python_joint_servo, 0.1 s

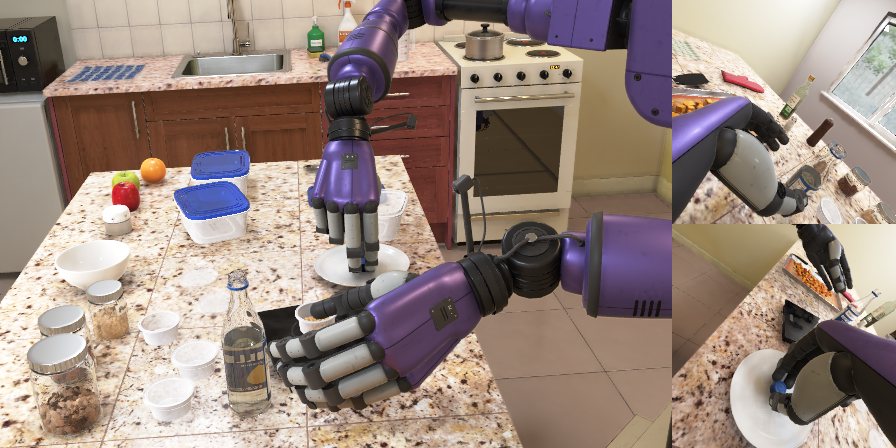R joints 11 92 -27 118 96 -37 -21, 578 -561 34, 0 0 -100, 75 66 0, 20, tips 26 59 216, 41 105 218, 11 105 219, -17 75 98, -39 74 89. L joints 70 0 -81 65 5 -36 144, 990 -290 162, 33 -87 -38, -93 -36 1, 100, tips 26 -18 217, 37 -145 220, 7 -145 219, -22 -146 213, -48 -149 191. Torso joints 542. Camera 1606 408 740, -64 -65 -41, -70 71 -4
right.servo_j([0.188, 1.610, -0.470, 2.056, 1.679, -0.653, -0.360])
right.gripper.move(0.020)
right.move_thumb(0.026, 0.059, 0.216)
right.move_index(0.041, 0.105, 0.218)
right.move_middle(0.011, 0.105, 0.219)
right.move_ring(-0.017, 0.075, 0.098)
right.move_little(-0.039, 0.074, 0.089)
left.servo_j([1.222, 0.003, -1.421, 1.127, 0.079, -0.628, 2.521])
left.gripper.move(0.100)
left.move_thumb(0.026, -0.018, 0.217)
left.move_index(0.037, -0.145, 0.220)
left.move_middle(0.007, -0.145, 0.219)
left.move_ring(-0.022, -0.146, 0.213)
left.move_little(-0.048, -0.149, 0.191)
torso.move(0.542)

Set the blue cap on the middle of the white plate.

right.servo_j([0.184, 1.613, -0.474, 2.056, 1.676, -0.644, -0.360])
right.gripper.move(0.006)
right.move_thumb(0.028, 0.084, 0.208)
right.move_index(0.040, 0.093, 0.215)
right.move_middle(0.010, 0.091, 0.213)
right.move_ring(-0.017, 0.076, 0.097)
right.move_little(-0.038, 0.074, 0.089)
left.move_middle(0.007, -0.145, 0.220)
left.move_ring(-0.022, -0.146, 0.212)
